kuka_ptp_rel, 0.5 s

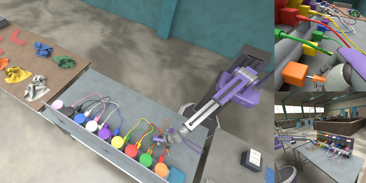R joints 20 76 279 -41 -46 105, 849 -368 58, 50 -3 -87, -6 -100 0, 0, tips 10 37 122, 16 60 122, 7 32 70, -8 28 64, -17 31 56. Torso joints 704. Base. Camera 1223 -361 1309, -50 -26 -83, -54 84 6

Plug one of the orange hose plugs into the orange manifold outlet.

PTP_REL {A1 0.36, A2 -0.04, A3 -1.7, A4 0.77, A5 1.39, A6 -1.88}
SET_thumb({thumb_x 3.3, thumb_y 12.2, thumb_z -12.5})
SET_index({index_x 4.4, index_y -13.1, index_z -12.0})
